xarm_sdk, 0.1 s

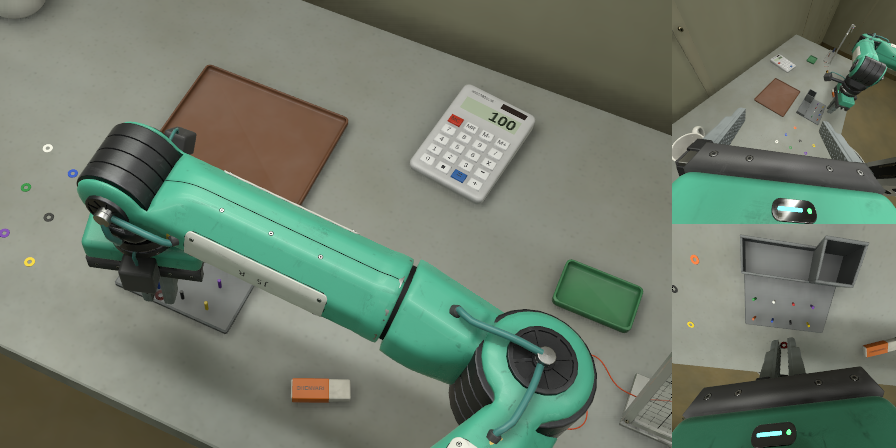R 477 50 63, 0 1 -100, 30 -95 -1, 11. L 598 371 304, 32 -79 -52, -92 -40 4, 110. Camera 113 -289 962, 49 20 -85, 42 -91 3
right.set_servo_cartesian([477.2, 49.7, 62.7, -179.7, -0.3, 17.4])
right.set_gripper_position(86)
left.set_servo_cartesian([598.4, 371.1, 304.5, 175.9, -58.4, -62.8])
left.set_gripper_position(850)

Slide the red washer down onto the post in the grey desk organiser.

right.set_servo_cartesian([514.1, 41.9, 58.7, -179.7, -0.2, 15.9])
right.set_gripper_position(65)
left.set_servo_cartesian([598.8, 371.1, 304.1, 176.0, -58.4, -62.9])
